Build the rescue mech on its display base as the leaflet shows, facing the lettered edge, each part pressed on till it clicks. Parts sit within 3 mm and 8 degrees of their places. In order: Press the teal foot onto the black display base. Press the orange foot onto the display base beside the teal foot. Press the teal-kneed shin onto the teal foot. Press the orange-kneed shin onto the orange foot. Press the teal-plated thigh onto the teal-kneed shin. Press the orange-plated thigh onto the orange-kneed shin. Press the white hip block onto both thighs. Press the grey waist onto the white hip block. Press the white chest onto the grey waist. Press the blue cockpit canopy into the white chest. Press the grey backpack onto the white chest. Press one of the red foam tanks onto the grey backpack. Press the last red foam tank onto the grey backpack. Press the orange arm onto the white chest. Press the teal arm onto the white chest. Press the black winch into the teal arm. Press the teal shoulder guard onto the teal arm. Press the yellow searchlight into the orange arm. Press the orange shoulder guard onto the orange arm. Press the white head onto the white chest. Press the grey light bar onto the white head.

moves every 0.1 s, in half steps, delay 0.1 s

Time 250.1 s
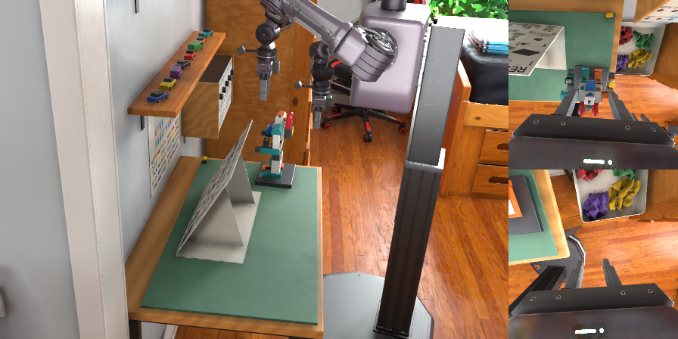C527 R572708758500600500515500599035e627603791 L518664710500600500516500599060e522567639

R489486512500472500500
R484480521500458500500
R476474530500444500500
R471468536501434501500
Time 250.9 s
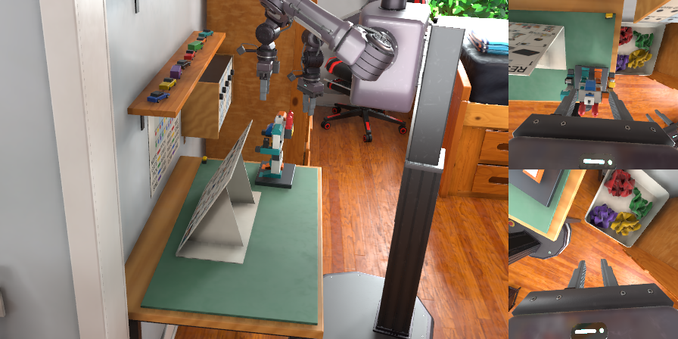C527 R562699769500600500445500584027e626600791 L518664710500600500516500599060e522566640

R471466533501432501500
R472470531501438501500
R479474527500450500500
R485480519500460500500
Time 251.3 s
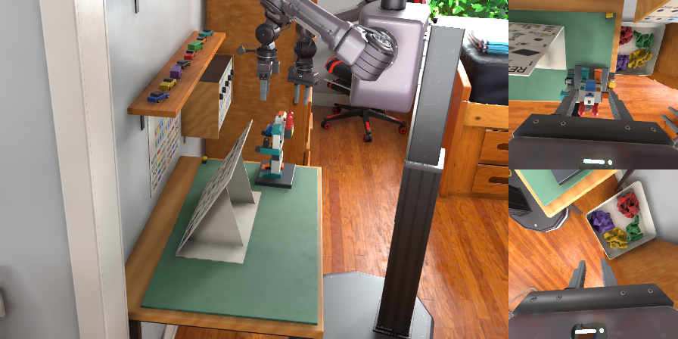C527 R555692777500600500411500546027e624598791 L518664710500600500516500599060e522566640

R489486512500472500500
R493492507501484499500e484488499
hold
R501496499501498501500
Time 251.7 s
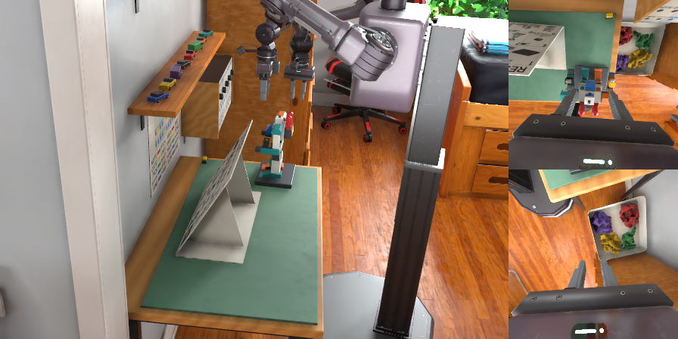C527 R553689781500600499403500526027e621596791 L518664710500600500516500599060e522566639

R503498497
hold
hold
hold
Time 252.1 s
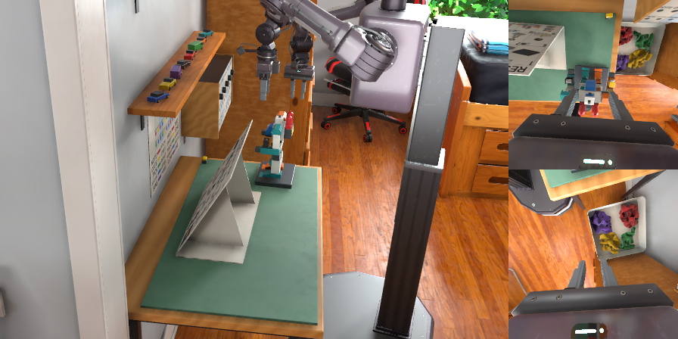C527 R553689781500600500403500524027e622596791 L518664710500600500516500599060e522567639

hold
L501498496500498500500
L501498496500494500500
L503498494500492500500
L501498493500488500500
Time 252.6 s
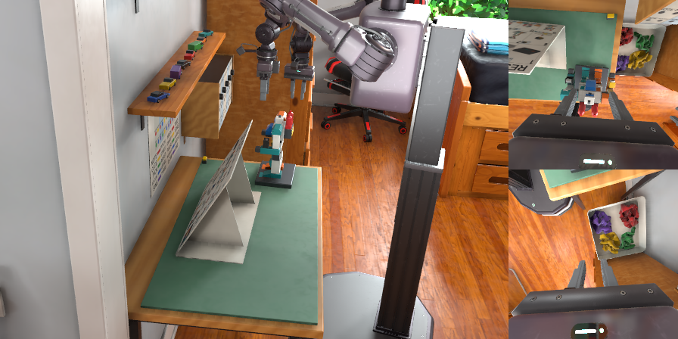C527 R553689781500600500403500524027e622596791 L518664710500600500514500599060e522567639

L502498491500482500500e500500500
L502498491500478500500e501498499
L501498490500476500500e500498497
L502498489500472500500e498500496
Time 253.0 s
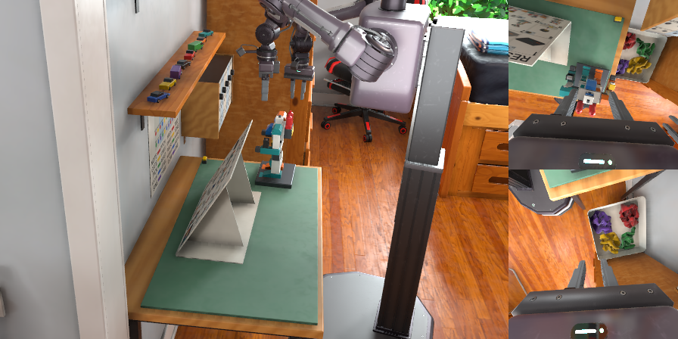C527 R553689781500600500403500524027e622596791 L518664709500600500499500600060e522566638

L504498487500468500500e498500496
L502496486500466500500e497500495
L501496484500462500500e495500493
L502498483500458500500e495502493
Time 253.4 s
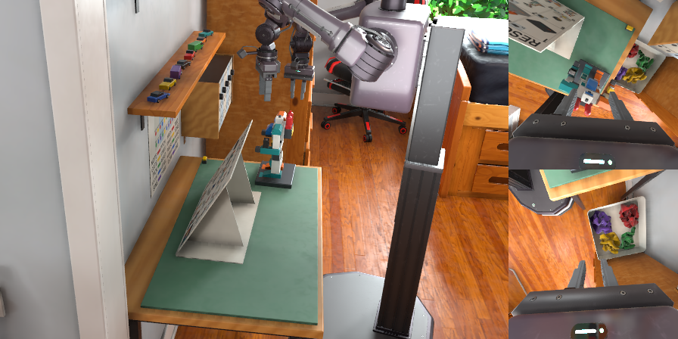C527 R553689781500600500403500524027e622596791 L518663706500600500474501596060e521566636

L505498483500456500500e498500493
L505496483500452500500e498500493
L503496481499448499500e497500492
L503496481499446499500e495500490
